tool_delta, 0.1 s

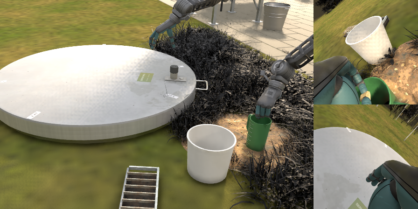R 46 474 1577, 0 100 0, -98 0 -19, 96, tips 15 -12 123, 21 106 124, 4 106 125, -13 107 122. L 463 647 1135, 1 100 0, 65 -1 76, 2, tips 18 -32 106, 19 -54 107, 7 -45 63, -10 -42 56. Base. Camera 801, 1 46 89, 100 -3 0

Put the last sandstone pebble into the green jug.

R500500500 L500499510500500500498t500498498i501504498m500500500r500500500
